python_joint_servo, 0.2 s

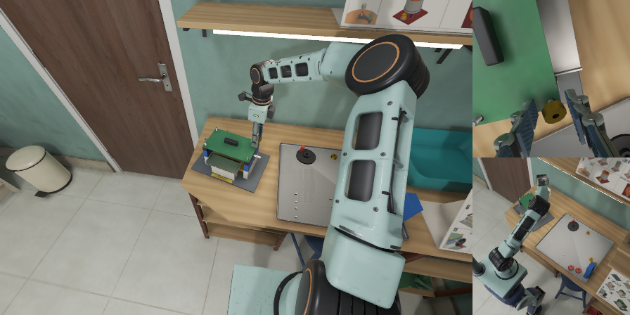R joints 14 53 47 82 -41 63 -35, 588 143 156, -1 0 -100, 97 -25 -1, 40. Torso joints 406. Base. Camera -4 146 737, 63 9 -77, 14 -99 0
arm.servo_j([0.240, 0.933, 0.813, 1.431, -0.714, 1.095, -0.613])
arm.gripper.move(0.040)
torso.move(0.406)
base.move(0.000, 0.000, 0.000)

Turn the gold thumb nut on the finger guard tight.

arm.servo_j([0.242, 0.925, 0.812, 1.438, -0.714, 1.089, -0.604])
